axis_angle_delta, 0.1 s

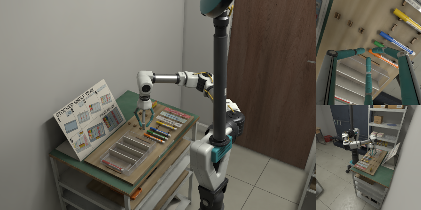R 566 -128 86, 5 1 -100, -99 -14 -5, 22, tips 0 -17 199, 15 9 199, -15 9 199. Base. Camera -609 1147 1491, 52 -62 -59, -77 -64 0

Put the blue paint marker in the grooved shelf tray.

position: -0.2 -5.6 -1.0; rotation: -0.18 0.96 -0.21 2.3; gripper: 2.2; thumb: 0.0 0.0 0.0; index: 0.0 0.0 0.0; middle: 0.0 0.0 0.0
base: 0.0 0.0 0.0
